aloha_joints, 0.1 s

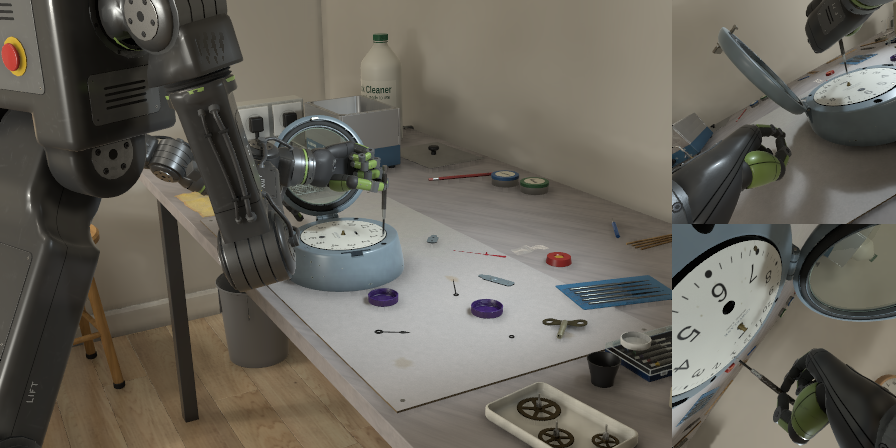R joints 6 13 -40 105 -63 -79 -13, 463 -227 153, 32 -93 -15, 94 34 -10, 0, tips 17 36 107, 19 52 107, 7 45 63, -10 43 56, -22 42 51. L joints 37 40 -80 98 1 -24 68, 449 44 26, 15 -34 -93, -83 47 -31, 0, tips 33 -78 94, 29 -110 122, 5 -40 64, -10 -38 59, -22 -37 54. Torso joints 474. Base. Camera -638 -989 554, 74 59 -33, 61 -79 -4
[0.653, 0.692, -1.403, 1.710, 0.018, -0.416, 1.196, 0.00, 0.033, -0.078, 0.094, 0.029, -0.110, 0.122, 0.005, -0.040, 0.064, -0.010, -0.038, 0.059, -0.022, -0.037, 0.054, 0.102, 0.223, -0.704, 1.841, -1.104, -1.376, -0.225, 0.00, 0.017, 0.036, 0.107, 0.019, 0.052, 0.107, 0.007, 0.045, 0.063, -0.010, 0.043, 0.056, -0.022, 0.042, 0.051, 0.474, 0.000, 0.000, 0.000]

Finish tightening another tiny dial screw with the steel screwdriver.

[0.653, 0.692, -1.403, 1.710, 0.017, -0.417, 1.195, 0.00, 0.033, -0.078, 0.094, 0.029, -0.110, 0.122, 0.005, -0.039, 0.065, -0.010, -0.038, 0.059, -0.022, -0.037, 0.055, 0.102, 0.221, -0.705, 1.837, -1.106, -1.376, -0.222, 0.00, 0.019, 0.049, 0.101, 0.023, 0.037, 0.094, 0.007, 0.046, 0.063, -0.011, 0.042, 0.056, -0.021, 0.041, 0.052, 0.474, 0.000, 0.000, 0.000]
